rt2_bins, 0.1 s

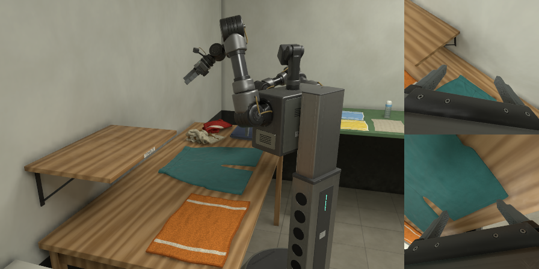R 433 -143 116, -12 27 -96, 13 -95 -28, 110. L 487 292 488, 41 65 -64, 85 -53 0, 110. Base. Camera -963 1310 765, 76 -58 -31, -61 -79 -2

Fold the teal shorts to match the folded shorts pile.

0 129 118 127 120 121 144 0 128 128 128 128 128 128 0 128 128 128
